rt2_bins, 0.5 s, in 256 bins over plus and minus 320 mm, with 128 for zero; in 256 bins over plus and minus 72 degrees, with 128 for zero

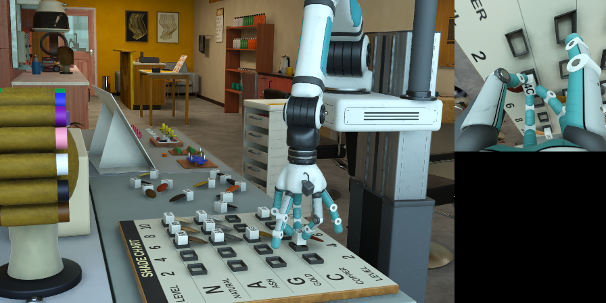R 307 391 55, 0 0 -100, 42 -91 0, 24, tips 0 -20 145, 89 -29 146, 10 14 144, -14 18 146, -89 -29 145. Base. Camera 684 1479 433, -19 -96 -18, -98 19 2

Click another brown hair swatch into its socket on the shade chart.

0 128 128 121 128 128 129 241 128 128 128 128 128 128 128 128 128 128 128 128 128 128 128 128 128 128
